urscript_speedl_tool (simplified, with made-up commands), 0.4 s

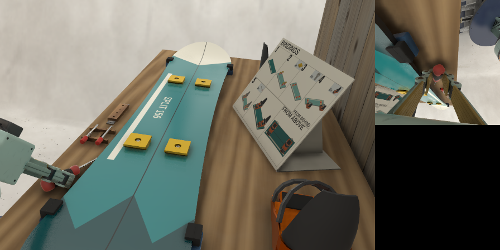R -268 489 655, 33 71 62, -88 0 47, 32. Base. Camera 483, 3 46 89, 100 -7 0

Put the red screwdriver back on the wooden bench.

speedl(in_tool([-0.005, -0.013, 0.003, 0.15, -0.04, 0.14]), a=5)
rq_move(191)
set_base([0.000, 0.000, 0.000])
